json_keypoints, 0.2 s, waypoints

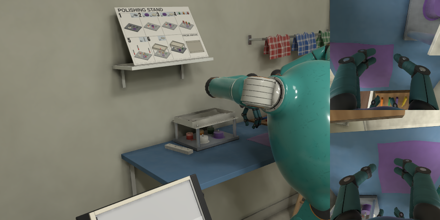R 465 -331 90, 5 0 -100, -100 -2 -5, 40, tips 0 -29 145, 12 28 147, -12 28 147. L 457 -129 92, 4 0 -100, 100 -1 4, 40, tips 0 29 146, 12 -28 146, -12 -28 147. Base. Camera -725 1092 558, 84 -50 -21, -52 -85 -7
{"right": {"points": [459.3, -330.9, 209.5, 494.6, -330.6, 91.0, 435.0, -331.6, 88.2], "thumb": [0.0, -28.7, 145.4], "index": [11.5, 27.7, 146.8], "middle": [-11.5, 28.4, 147.2]}, "left": {"points": [451.9, -129.4, 212.0, 486.6, -129.7, 93.3, 426.9, -128.9, 90.9], "thumb": [0.0, 28.8, 145.8], "index": [11.5, -28.2, 146.4], "middle": [-11.5, -28.0, 146.8]}, "base": [0.0, 0.0, 0.000]}

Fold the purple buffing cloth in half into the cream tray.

{"right": {"points": [464.7, -340.6, 192.6, 497.1, -340.1, 73.2, 437.3, -341.0, 72.0], "thumb": [0.0, -28.5, 145.4], "index": [11.5, 27.2, 146.7], "middle": [-11.5, 28.5, 147.1]}, "left": {"points": [457.1, -140.5, 195.1, 489.1, -140.6, 75.6, 429.0, -139.8, 74.6], "thumb": [0.0, 28.5, 145.8], "index": [11.5, -28.3, 146.3], "middle": [-11.5, -28.4, 146.7]}}
